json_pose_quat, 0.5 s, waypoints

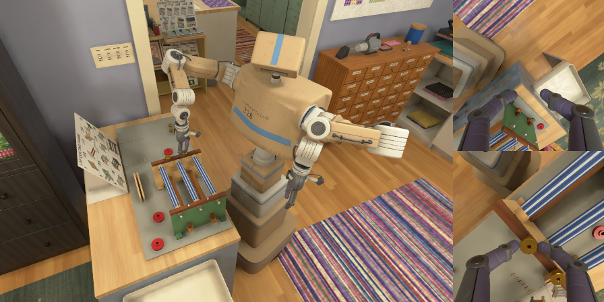R 382 -207 203, 0 0 -100, 85 53 0, 27, tips 0 -22 146, 0 22 146. L 319 354 319, 17 0 -99, 79 60 14, 34, tips 0 26 146, 0 -25 147. Base. Camera 899 618 1116, -51 -52 -69, -74 68 3
{"right": {"position": [0.382, -0.207, 0.203], "rotation": [0.001, 0.486, 0.874, -0.001], "gripper": 0.027, "thumb": [0.000, -0.022, 0.146], "index": [0.000, 0.022, 0.146]}, "left": {"position": [0.319, 0.354, 0.319], "rotation": [0.077, 0.445, 0.891, 0.037], "gripper": 0.034, "thumb": [0.000, 0.026, 0.146], "index": [0.000, -0.025, 0.147]}, "base": [0.000, 0.000, 0.000]}

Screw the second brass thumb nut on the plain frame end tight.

{"right": {"rotation": [0.001, -0.054, 0.999, -0.001], "gripper": 0.033, "thumb": [0.000, -0.024, 0.146], "index": [0.000, 0.024, 0.146]}}
